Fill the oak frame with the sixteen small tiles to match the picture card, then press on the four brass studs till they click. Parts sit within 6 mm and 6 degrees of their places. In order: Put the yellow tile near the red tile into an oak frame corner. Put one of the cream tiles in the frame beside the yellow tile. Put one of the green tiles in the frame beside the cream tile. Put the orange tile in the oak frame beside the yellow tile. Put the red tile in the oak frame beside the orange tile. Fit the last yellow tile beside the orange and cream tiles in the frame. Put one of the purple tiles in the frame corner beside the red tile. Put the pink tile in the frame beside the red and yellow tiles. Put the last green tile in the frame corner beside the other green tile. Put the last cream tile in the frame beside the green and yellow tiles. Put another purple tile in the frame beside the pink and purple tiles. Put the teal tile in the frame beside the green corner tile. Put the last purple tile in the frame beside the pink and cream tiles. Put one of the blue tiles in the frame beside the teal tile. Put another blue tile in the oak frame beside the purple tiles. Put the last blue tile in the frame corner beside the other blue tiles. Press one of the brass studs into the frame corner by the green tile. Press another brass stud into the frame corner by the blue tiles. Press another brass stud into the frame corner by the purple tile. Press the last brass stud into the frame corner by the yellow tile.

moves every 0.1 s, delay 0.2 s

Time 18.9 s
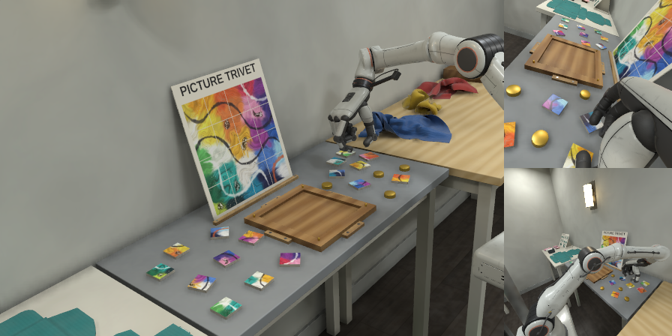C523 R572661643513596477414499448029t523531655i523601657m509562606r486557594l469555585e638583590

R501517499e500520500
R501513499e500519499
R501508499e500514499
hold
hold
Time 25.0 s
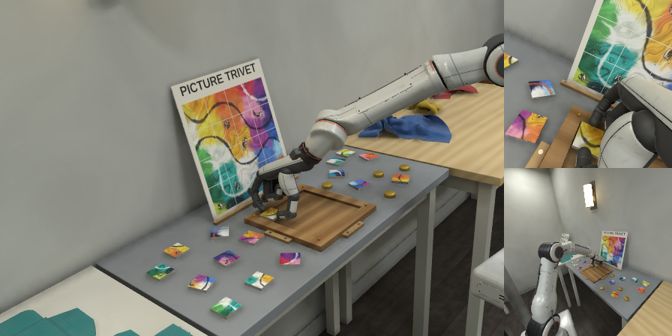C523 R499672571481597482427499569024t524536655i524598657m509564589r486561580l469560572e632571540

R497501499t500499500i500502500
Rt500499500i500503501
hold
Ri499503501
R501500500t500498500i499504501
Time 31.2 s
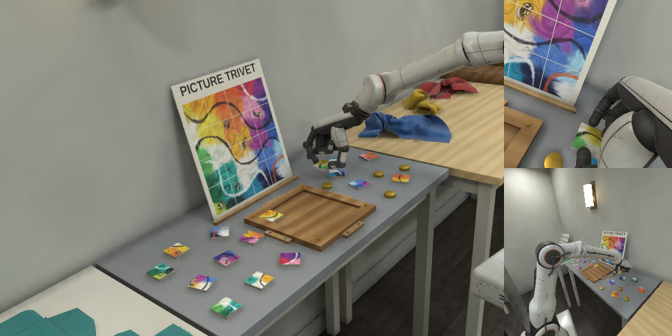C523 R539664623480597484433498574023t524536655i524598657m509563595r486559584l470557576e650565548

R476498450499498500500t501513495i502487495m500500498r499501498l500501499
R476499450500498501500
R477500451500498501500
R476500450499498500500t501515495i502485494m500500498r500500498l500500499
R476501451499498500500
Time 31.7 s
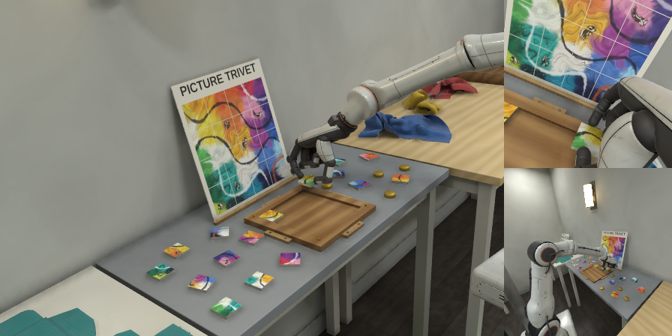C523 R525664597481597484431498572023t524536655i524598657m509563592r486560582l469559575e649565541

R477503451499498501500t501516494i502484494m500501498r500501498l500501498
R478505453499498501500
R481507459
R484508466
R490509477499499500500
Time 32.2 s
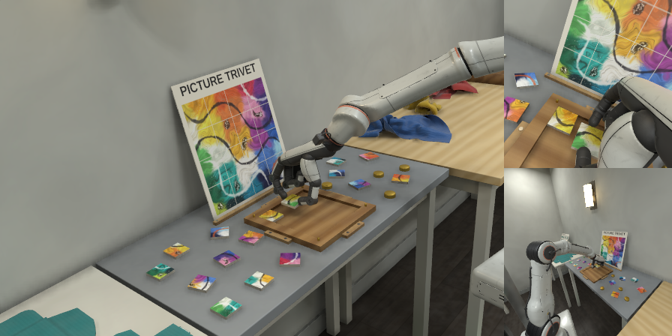C523 R512666571481597483428499570024t524536655i524598657m509564590r486561580l468560573e643566537

R496507489
R499503496
Rt500512496i502488496m500500499r500501499l501500499
Rt499508497i501492497m500500498
Rt500508497m500500499
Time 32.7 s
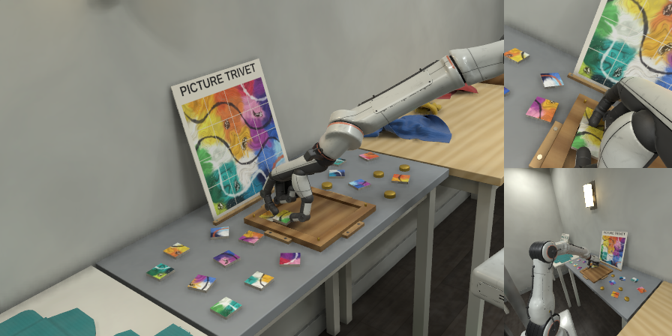C523 R508670562482597482428499569024t524536655i524598657m509564590r486561580l469560573e640567536

R502499501500500501500
hold
R502500501498499502500
R503501502496499504500
R504503502495499504500
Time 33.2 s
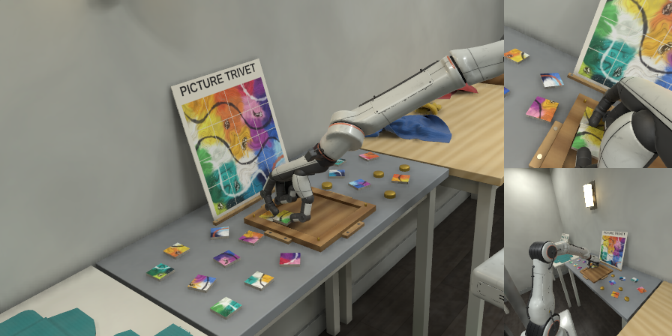C523 R508670562480596481427499569024t524536655i524598657m509564589r486561579l469560572e640567537

R502504501t501510496i502490496
R500504501t500505498i501495498
R496502500t499500500i500499500
R496500499t500499500i500501500
Rt500499500i500503501
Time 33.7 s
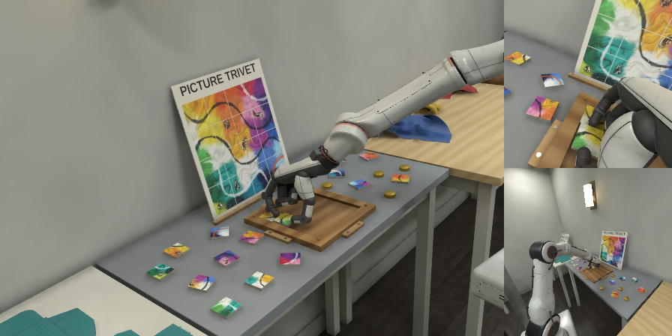C523 R507672563477594477427499568025t524535655i524597657m509564589r486561579l469560572e640567538

Rt500498500i499504501
hold
Rt500499500i499504501
R500497499t500498501i499505502
R499493497i499506502
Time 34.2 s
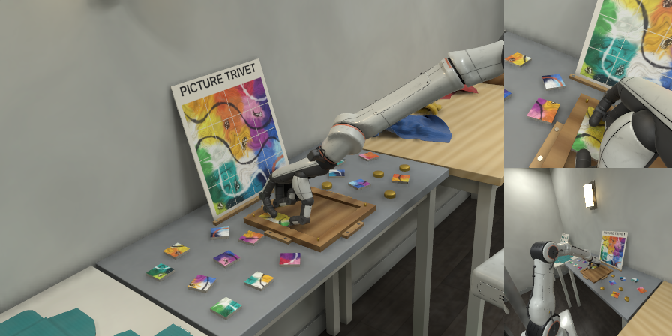C523 R507672563477594477427499568028t523533655i523600657m509564589r486561579l469560572e639567538

R496489489
R492486478501500500500i500500499m500499505r500499502l500499502
R487486466i501498499m500499508r500497509l501497508
R482488457501500499500m500499508r500498506l500498505
R480491451i500498500m500500509r500496506l502496505
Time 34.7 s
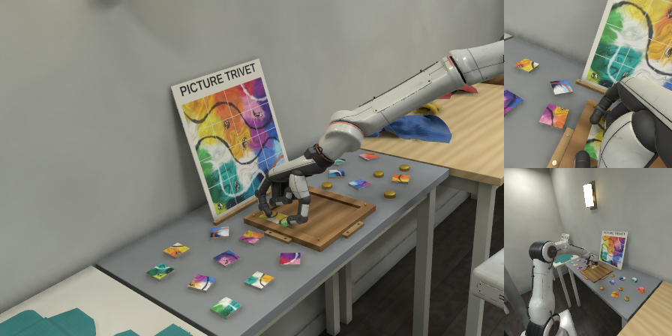C523 R502666554477595477427499568031t524531656i523604658m509563593r486560582l469558575e639567535

R479493448m500499508r500497505l501498504
R479496450501500499500m500499507l501498504
R479497450r500500503
R479499449r500501502l500500502
R480500450500500500500r500501502
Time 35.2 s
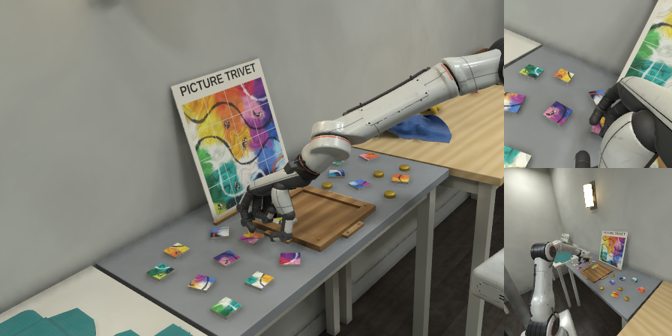C523 R490664527479596479427499569030t523531656i523602657m509562605r486556591l470554582e629572527

R479501450501500500500r500501502l500501502
R478502449501499500500
R479505450
R480506450500500500500
R482509455501500500500
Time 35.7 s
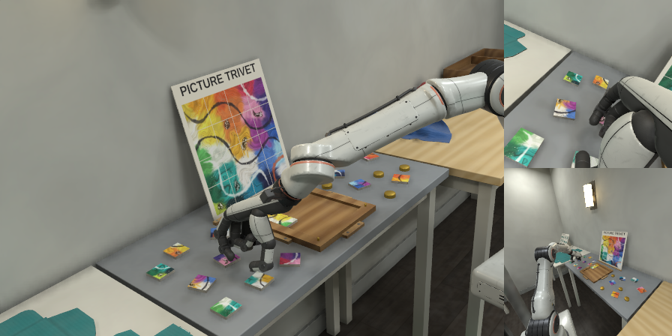C523 R478665500481596481427499568030t523531656i523602657m509562605r486557593l469555584e616582516

R484511463
R489512474
R494511485
R498507494
hold
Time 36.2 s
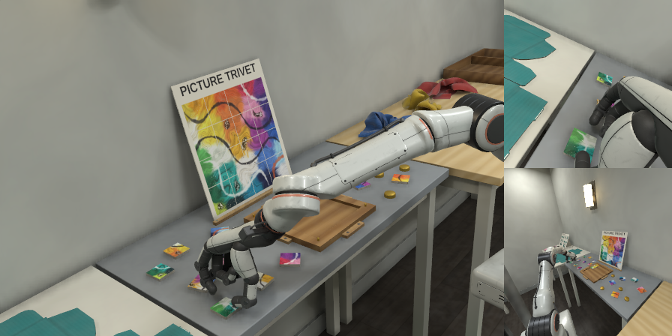C523 R470672482481597482427499569030t523531656i523602657m509562605r486557593l469555584e606594507

hold
hold
hold
hold
R501502499
R502504498500501499500
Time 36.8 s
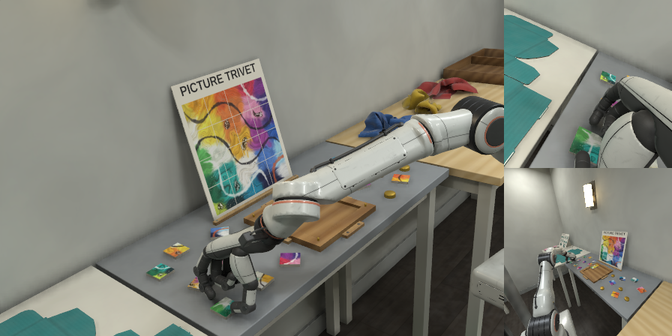C523 R470672482481596482427498568030t523531656i523602657m509562605r486557593l469555584e606594507

R502506498
R501506500500500500500t500503499i500498499
R501505501t500505499i501495499
Rt500505499
Ri501495499
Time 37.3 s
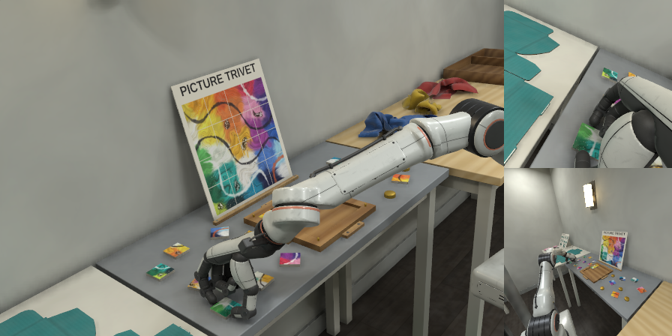C523 R470675481482597482428499569026t524533655i523600657m509562605r486557593l469555584e606595507

R501500500t499501500m500500499r500500499l501500499
Rm500500497r500500497l501501498
Rt500504498i500495498m500500496l501501497
Rm500500496r500501497
Ri501495499l500500498
R502495502
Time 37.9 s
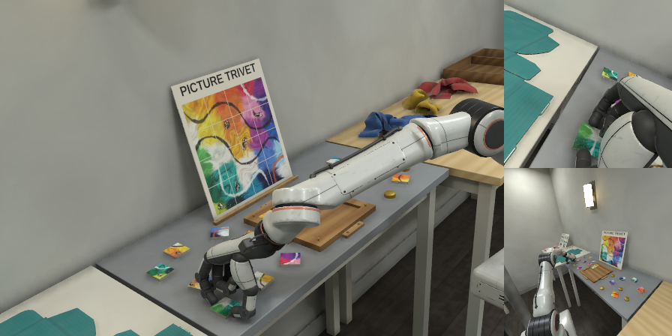C523 R470675481482597482428499569024t523534655i524597656m509562602r486557591l470556582e606596507

R504490505
R509484514
R515481523t501505499m500500499r499500498l500500499
R521481534t501506499i501494498m500501497r499500497l500501498
R526484542t501507499i501493498m500500496r500501496l500501497
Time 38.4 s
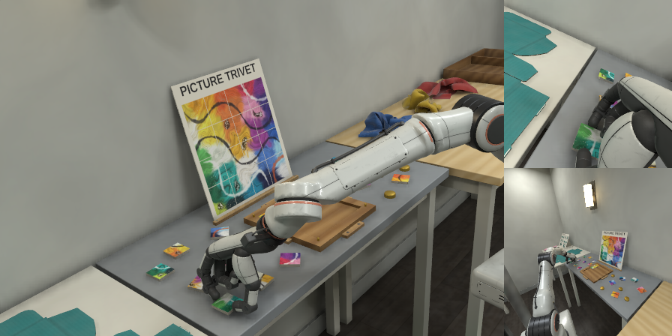C523 R472671485481597482428499569024t523534654i524596657m509562600r486558589l470556581e610589510

R528487546t501508498m500500497r500501497
R528490546i501492497m500500498
R528493546t501509497l501500499
R529495547i501491496
R529496546t500510497i501490496m500500499
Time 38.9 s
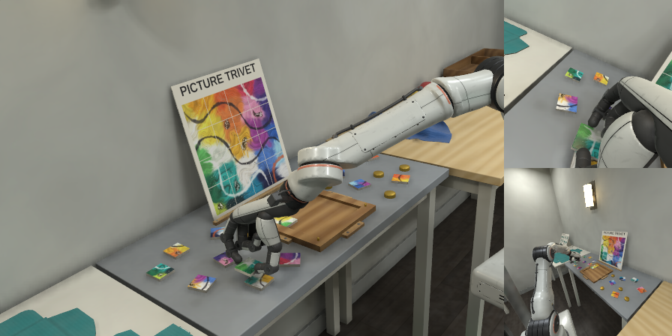C523 R487665508481596482427499569024t524534655i524596657m509562596r486559585l469557577e626574521

R529497547t500511497r500501499
R529498547i502489496m500500499l500501499
R529500546t501512496i502488495m500501499r500501498
R529502546
R528505544t501513496i502487495m500500498l501500499
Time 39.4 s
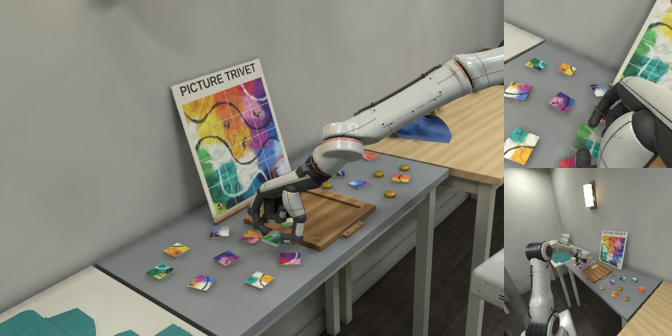C523 R503663533481596481427499569024t524534655i524596657m509562595r486559584l469558576e641567530

R525507539
R519509530t501515495i503486494m500500498r499501498l500500498
R512509519
R506509510
R503504503501501500500t501516494i502484493m500501498r500501498l500501499
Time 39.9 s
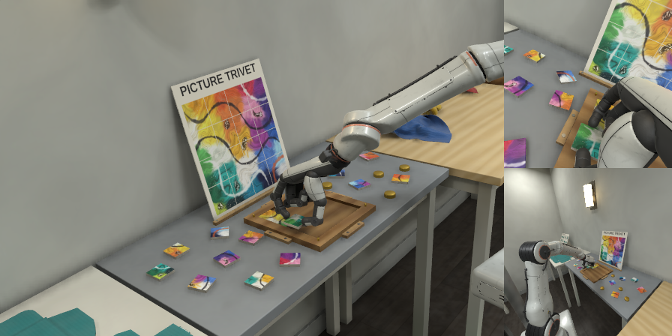C523 R516668553481596481427499569024t524534655i525596657m509563592r485560582l469558574e648564533

Rt501515495i502485494
Rt500510497i501490496m500501497r500501498l500501498
Rt500508497i501492497
R501499501
R501501502l501500500
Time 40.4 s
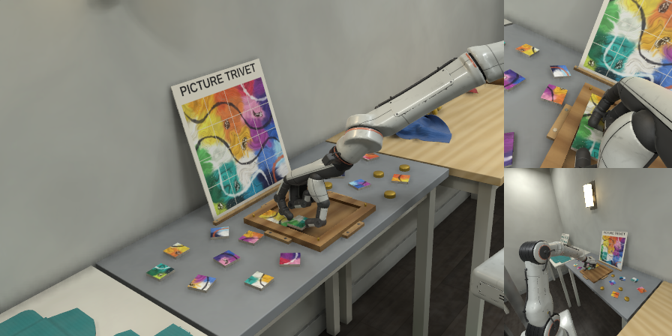C523 R516669554481597482428499569025t524534655i524596657m509564589r486561580l468559572e648564533

R501503502
R501505501
R501505501t500506498i501494498
R498503501t500502499i500498499
R496500500t500499500i500501500l499500500
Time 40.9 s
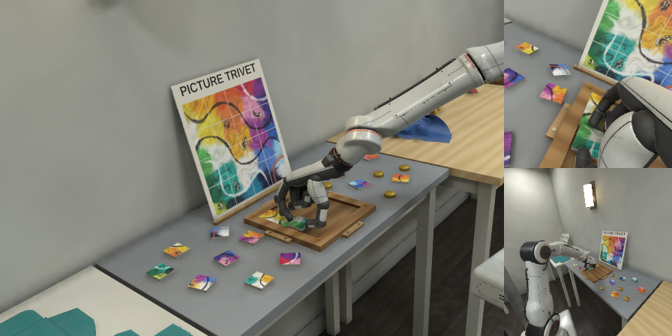C523 R516671555481597482428499569025t524534655i524596657m509564588r486561579l469560572e647564534

R497500500t500499500i500502500l499500500
Rt500499500i500504501l501500500
Rt500498500l501500500
Ri499504501
hold
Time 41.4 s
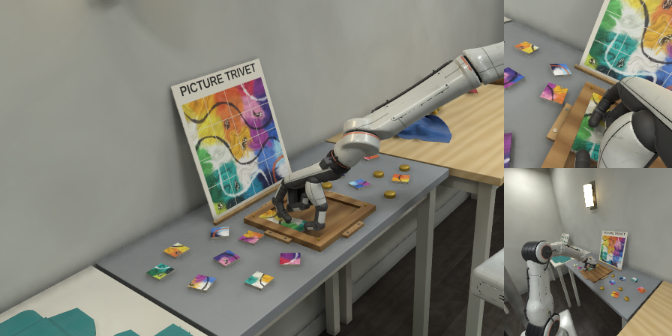C523 R515672555481597482428499569028t524532655i524597656m509564588r486561579l468560572e646565534

Rt500501500i499503501
R501499500t500499500i499504501
R503496501t500499501i499505501
R506491504500499500500
R515487512500498500500m500499503r500499502l501499502
R525486519500497500500t499501500i500499500m500498509r500497505l501499504
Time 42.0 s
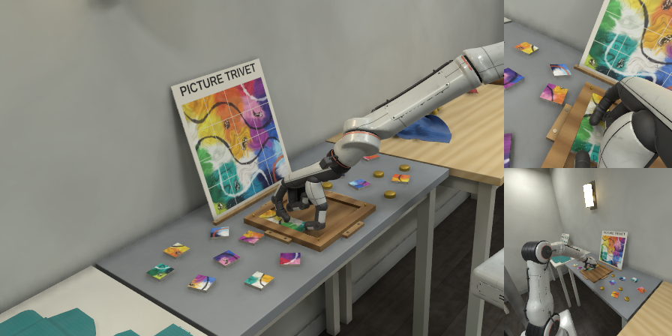C523 R516670556481597482427499569033t524530656i523604657m509564588r486561579l468560572e647564534

R534488526499496500500i500498500m500497510r500497510l502497508
R540489530500495500500m500498510r500499506l501498505
R542492532500495500500m500500508r500499504
R542494532500495499500r500500503l500500502
R542496532500495499500m500501503
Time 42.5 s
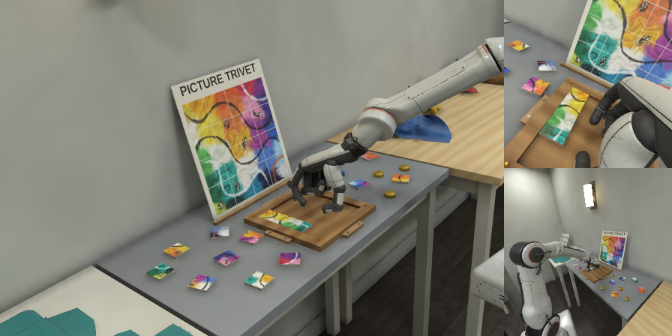C523 R532665567482596481423498564030t523531656i523602657m509561601r486558588l469556579e663561533

R542497532500495499500r500500503l501500502
R543498532500494499500m500500501r500500503l501500502
R545499534500494498500l501500502
R545500535500494498500r500499502l500500502
R544502534500494499500l500499502
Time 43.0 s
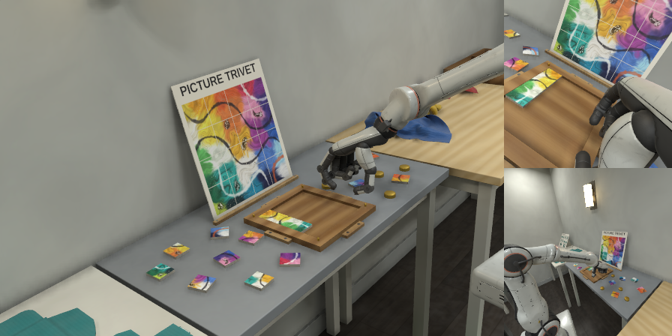C523 R558663586484596479416498555030t523531656i523602657m509562605r486558593l470556582e674561529

R545503533500494499500
R545505533500494498500
R545507534500494498500
R543509532500495498500
R539511529500495498500
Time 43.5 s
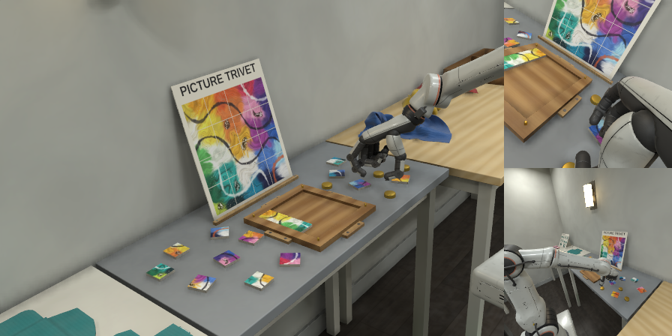C523 R579664602485596478411497546030t523531656i523602657m509562605r486557594l469555584e673561529

R532512523500496498500
R521513515500497498500
R512512508
R504507503
hold
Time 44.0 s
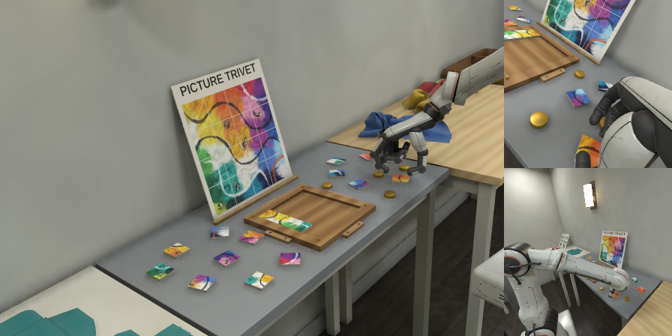C523 R595670614487596477408497540030t523531656i523602657m509562605r486557594l469555584e670561536

hold
R502504500
R503508501
R502509500
R501507500t501503499i501497499
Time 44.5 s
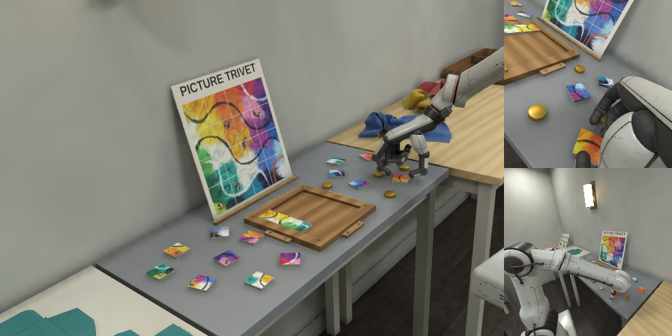C523 R597673614488597477408499540030t523531656i523602657m509562605r486557594l469555584e669561538

R500505500t501505498i501495499
hold
Rt499500500i501495500
R501500499t499502501i500496499m500500499r500500499l501500499
Rt500502500m500500497r500500497l501501498
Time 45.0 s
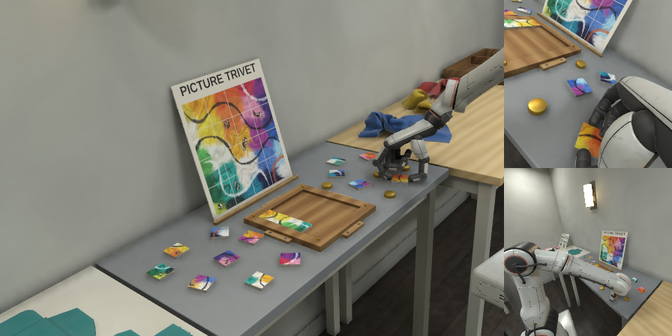C523 R597675614488597477408499540025t524534655i524598657m509562605r486557594l469555584e669561539

Rt501505498i500495498m500500496r500500496l501501497
R501501500500499500500t501505498r500501496
R500499500m500500498l500500498
R499495499m500500498
R495491497500501500500
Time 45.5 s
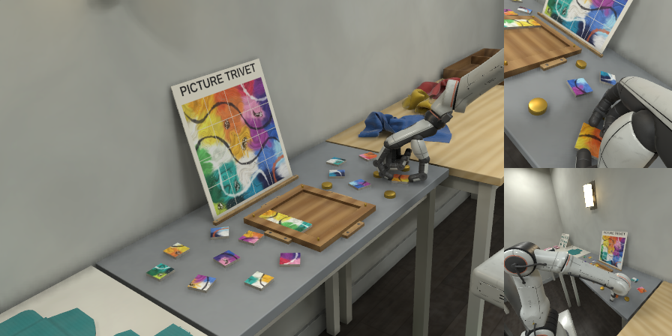C523 R597675614489597477408499539024t524534654i524597656m509562601r486558589l470556581e668561539

R486486494500502500500
R476484490500503500500
R465484485500504500500t501506499i501494499m500500499r500500498l501500499
R457485481500505500500
R453488480500505501500t500507498i501492497m500500498r500501498l500501498
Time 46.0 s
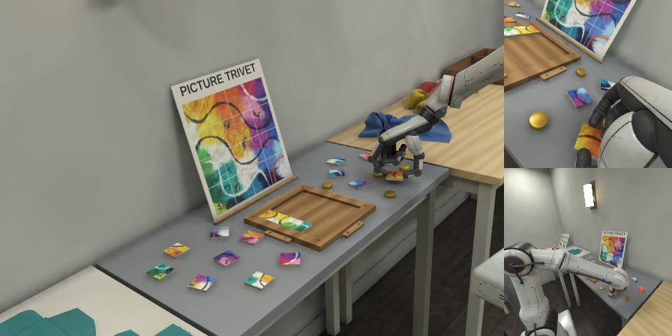C523 R586669610488597477410500543024t524534655i524597657m509562599r486558589l470556580e669561535

R451490479501506501500t500509498i501491497m500500498r500501498l500501498
R451492479501506501500
R451493479500506502500t501510497i502490496m500500498r500501498l501500499
R452496479500506502500
R452496479500506502500t501511497i502489496m500501498r499501498l500500498
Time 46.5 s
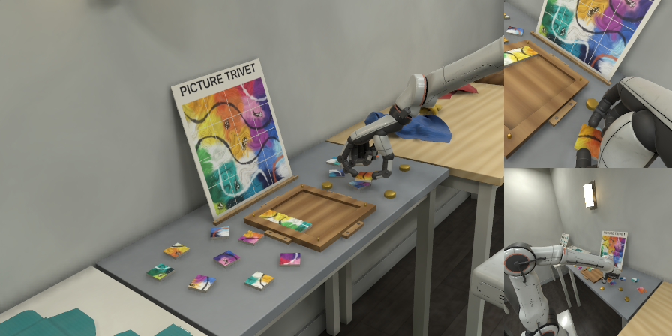C523 R560664600487597478415500552024t524534655i524596657m509562597r486559586l470557578e667561535

R450497478500506502500
R451498479501506502500t501513496i502488495m500501498r499501498l500501498
R452500479501506502500
R452501478500506502500
R451503478500505501500t501514495i502486494m500500498r500500498l501500499
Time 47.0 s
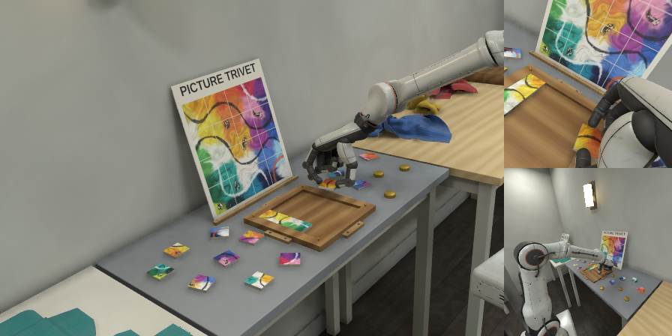C523 R536663590485597480420500561024t524534655i524596657m509563594r485560583l469558575e656563539

R453505480500505501500
R460508483500505501500t501516495i502485494m500500498r500501498l500501499
R470509487500504502500
R481509492t501517494i503484493m500501498r500501498l500501499
R491508496
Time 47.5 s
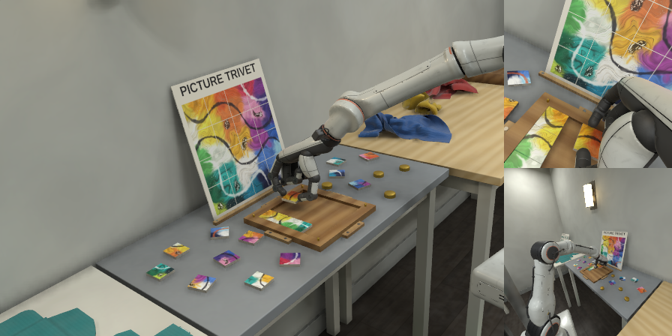C523 R509667580483597481427500568024t524534656i524596657m509563592r486560581l469559574e639568541

R498504499500501501500
Rt501515494i502486494m500500499r500501499l500500499
Rt500511496i501490496m500500498r500501498
Rt500508497i501492497
hold
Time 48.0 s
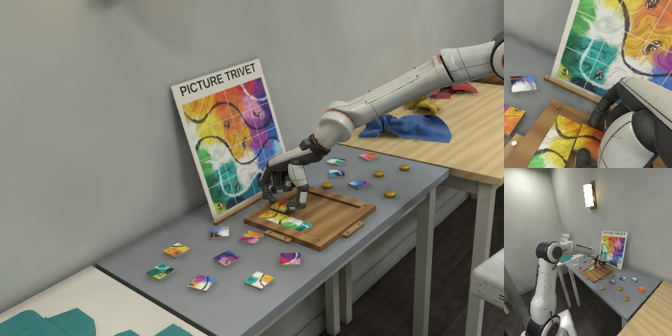C523 R507670579482597481428499569025t524534655i524596657m509564590r486561580l468559573e637569542

R501499500l501500500
R502500500m500500501
R502501501
R502502502
R502504501
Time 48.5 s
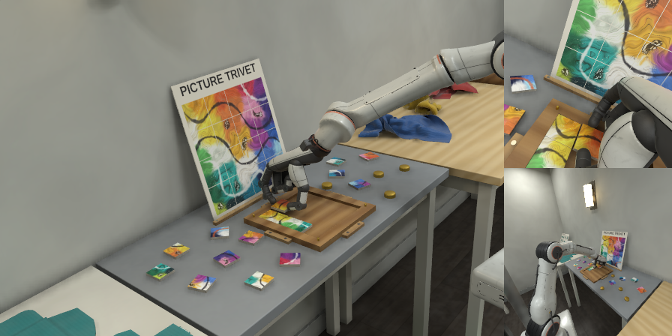C523 R507670579481596482428499569025t524534655i524596657m509564589r486561579l469559572e637569542

R500504500t500504499i500496499
R496501499t500500501i500499500
R496499499t500499500i500501500
Rt500498500i500502500
R500499500t500498499i500504500
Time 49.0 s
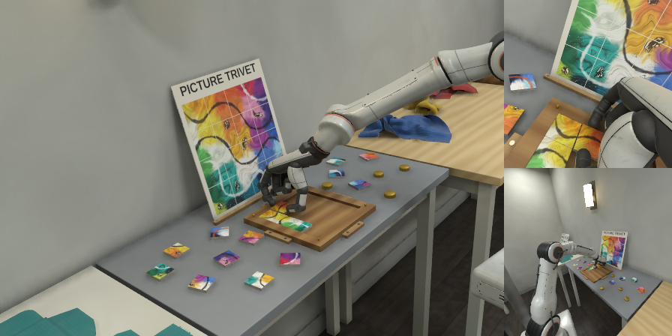C523 R505672579481597482428499569025t524533656i524596657m509564589r486561579l469559572e635570542

hold
Ri499503501
hold
Ri499502501
R503498501t499498501i499504500
R505494503500499500500i499505500
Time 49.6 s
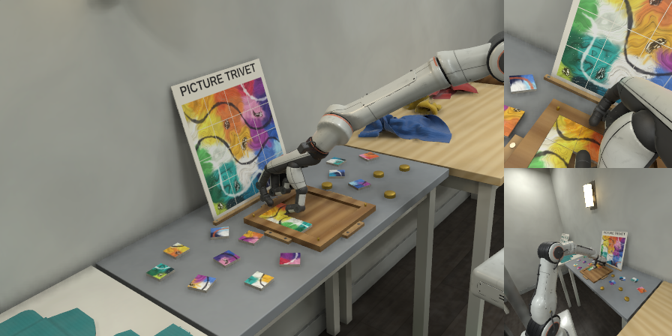C523 R505671579481597482428499569029t524531655i523600657m509564589r486561579l469559572e635570542

R510489510500496500500t500499501i500503500
R517486519500492500500i500500501m500498507r500497506l501498505
R524488526500490500500t500501500m500499508r500498505
R526490529500489500500i500498500m500500508r500497510l501497508
R526492528500489500500m500500508r500499506l500499505
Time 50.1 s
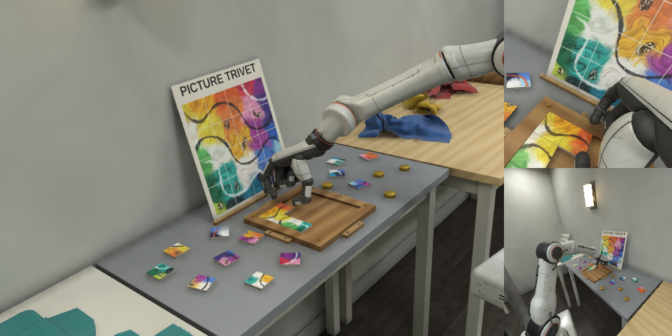C523 R514666588484597480420499560031t523530656i523603658m509563596r486559584l469557576e640568544

R528494530500488500500m500499507r500500505l500500504
R531494533500487500500m500499506r500500503l501500502
R532495535500486499500r500500503l501500502
R535496537500485499500l501500502
R538497541499484499500t500501500r500499502l500500502
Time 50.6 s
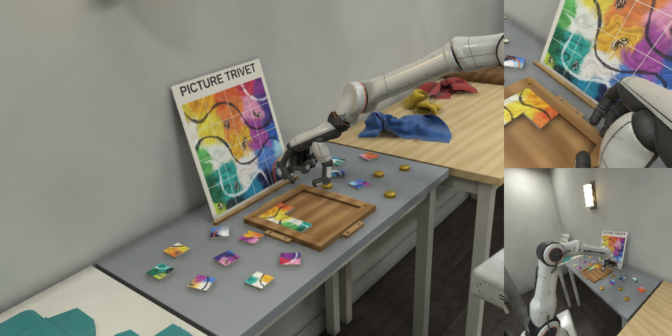C523 R530664605489597477408499539030t523531656i523602657m509562605r486558592l470556582e645567550

R538498541499483499500r500499502
R538499541500483499500l501499501
R539500542500483499500l501499501
R538501541499483499500
R538502540499483499500
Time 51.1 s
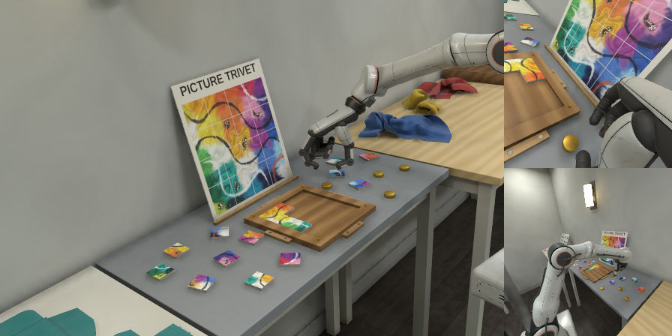C523 R548663624495597475401498511029t523532656i523602657m509562605r486557594l470555584e645572564

R539503541500484498500
R539504541500484498500
R539506541499483498500
R538508539499483498500
R536510538500484498500
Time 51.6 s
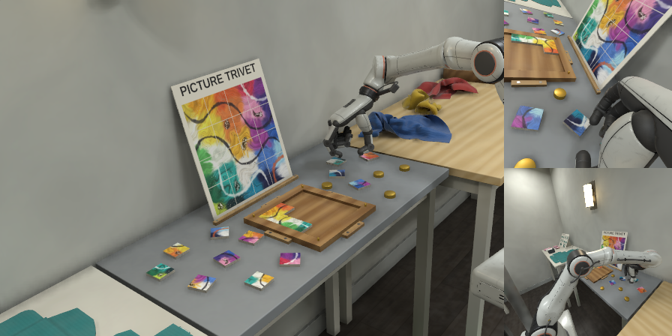C523 R569664646502597475402497480029t523532656i523602657m509562605r486557594l470555585e645584583

R531512532500486498500
R524513524499489498500
R516512515499494497500
R508510507500497497500
R503505501
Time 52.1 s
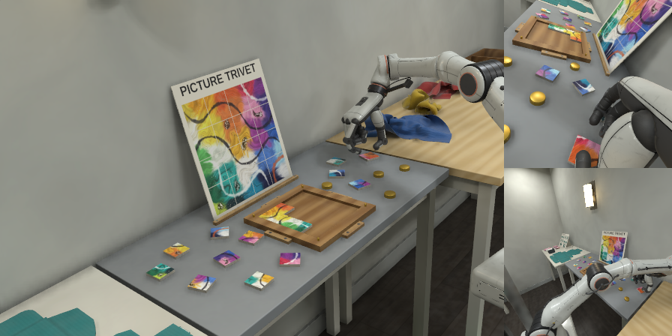C523 R584670662509597476409498459029t523532656i523602657m509562605r486557594l470555585e644601599

hold
hold
hold
R501500499500500500500
R501501500
R502503500500501500500
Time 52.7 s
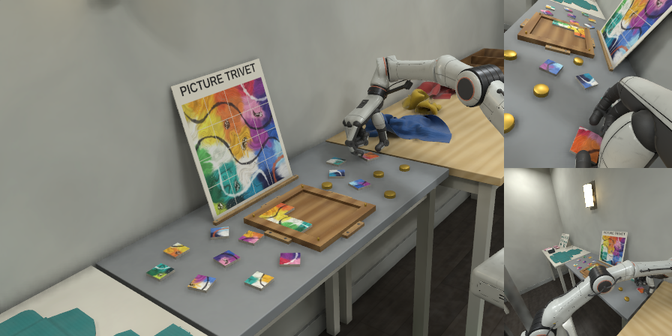C523 R584671662510597476409499458029t523532656i523602657m509562605r486557594l470555585e644602600

R502506500500502500500
R501507500
R500506500t501503499i501496499
R500504499t501504499i501495499
hold
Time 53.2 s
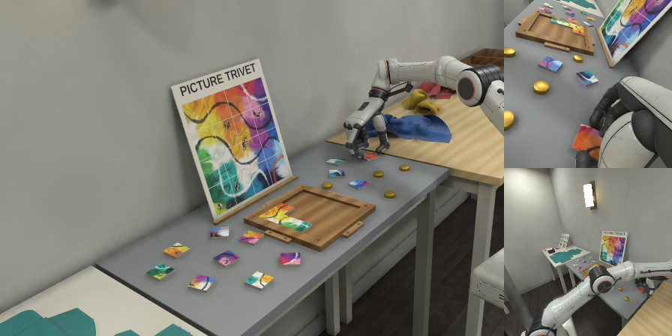C523 R585674662510597476408499460028t523532656i523601657m509562605r486557594l470555585e644603600

Rt500499501i500499500
Rt500502500i500497499m500500498r500500498l500500498
Rm500500497r500501497l500501497
Rt501504498i501494499m500500496r500500496
Rr500501497l500501498
R501499499500501500500m500500498
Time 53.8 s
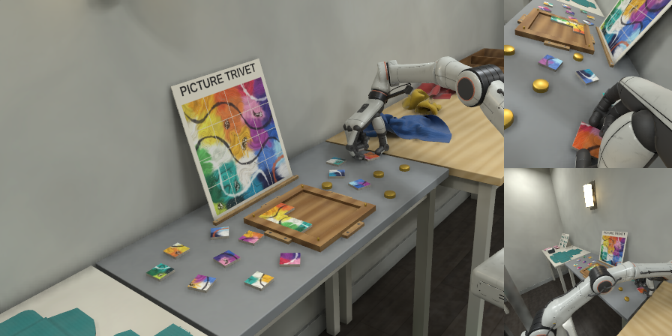C523 R585675662510597476408499460025t523534655i524597656m509562602r486557591l470556582e644602600

R500495498500502500500t500504499l501500499
R498491496500504500500m500500499
R494488493500507500500t500505499r500500499
R491487489500511501500t500507498i501495498m500500499l500500499
R488488485501515501500
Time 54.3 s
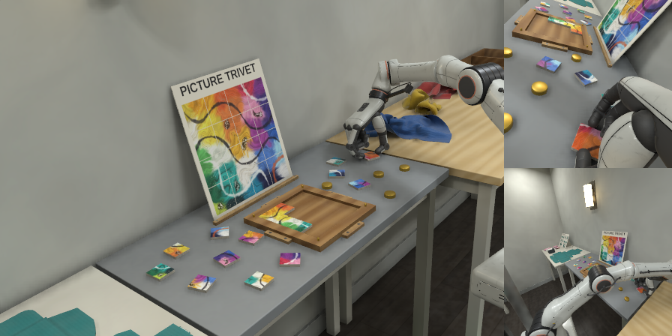C523 R583672661508596475406499466024t524534655i524596657m509562600r486558589l470556581e645598598

R487489483501517500500t500508498i501493498m500500498r499501498l500500498
R485490482501519500500
R485492483501519501500t501509497i501492497m500500498r500501498l500501498
R486493482501519501500
R486493482501519501500t501510497i501490496m500500498r500500498l501501498
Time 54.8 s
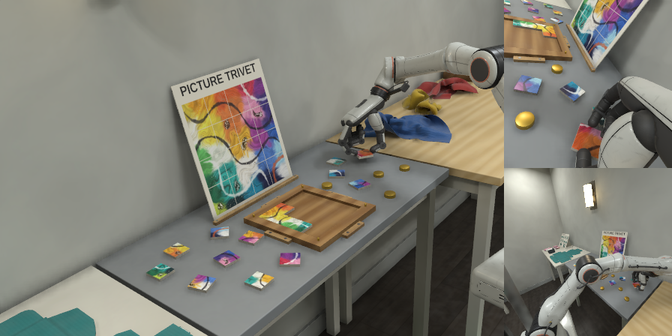C523 R576668653502596473400500493024t523534655i524596657m509562598r486559587l469557579e648583584

R485493482501518501500
R486494482501518501500t501511497i502489496m500501498r499500498
R486495481501519501500
R486495481501519501500t501512496i502488495m500500498r500501498l500500499
R485496481501518501500
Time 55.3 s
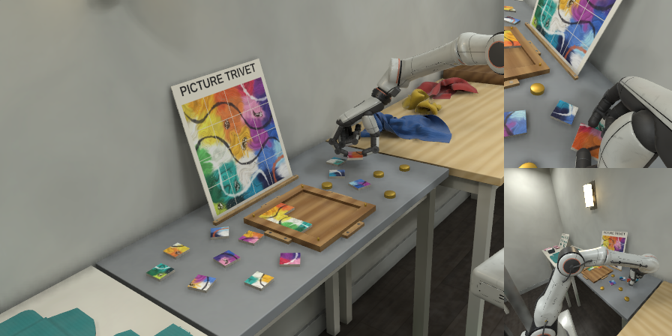C523 R567665643491596475405500531024t524534655i524596657m509563595r486559585l470558577e652572567

R485496482501518500500t501514496i502487495m500500498r500501498l500501498
R485496482501518500500
R485496481501518500500t501515495i502486494m500501498r500501498
R486497481501518500500
R486497482501518500500t501516494i502484493m500501498r500501498l501500499
